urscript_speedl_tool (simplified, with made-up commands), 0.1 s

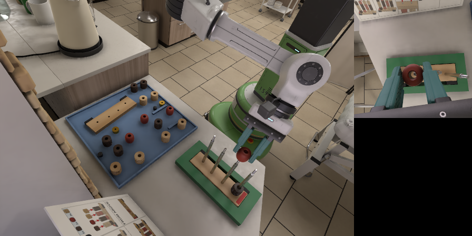R 222 418 249, -32 86 -39, -77 0 64, 33. Base. Camera 1366, 8 77 64, 99 -11 0

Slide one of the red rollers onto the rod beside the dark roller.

speedl(in_tool([-0.046, -0.001, 0.080, 0.00, 0.00, 0.00]), a=5)
rq_move(192)
set_base([0.000, 0.000, 0.00])
